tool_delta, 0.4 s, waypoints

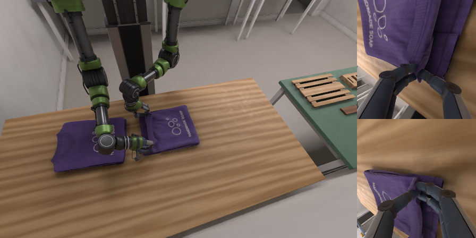R -87 820 327, 51 85 15, -81 53 -24, 0, tips 0 -3 143, 12 8 146, -12 9 146. L -131 820 546, 50 85 15, -81 53 -24, 0, tips 0 12 143, 12 -5 145, -12 -5 147. Base. Camera 1663, 6 84 53, 100 -8 0

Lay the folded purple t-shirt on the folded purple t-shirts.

R500503497495500500534t500474503i500520501m500520501 L499503498496500500535t500517502i500476501m500477500 B499500500
